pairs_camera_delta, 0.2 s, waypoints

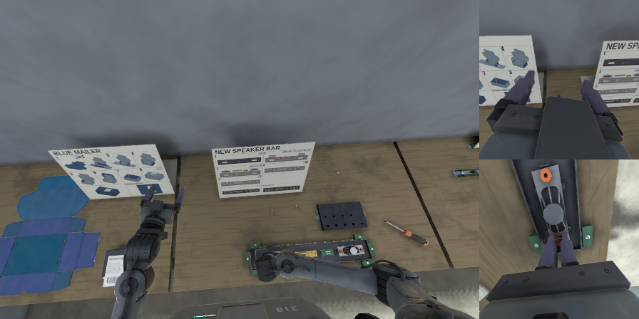R 92 454 790, 0 38 93, 6 92 -38, 13. L -266 113 638, 0 -65 76, 99 13 11, 94. Base. Head -4 68. Camera 945, 0 -38 -93

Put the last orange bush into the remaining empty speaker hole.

R: position x=+0 y=+6 z=+9 grip=-3 | L: position x=+0 y=+0 z=+0 rotation rx=-0.8 ry=-0.1 rz=-0.1 | base forward=-1 left=+0 turn_left=+0.0
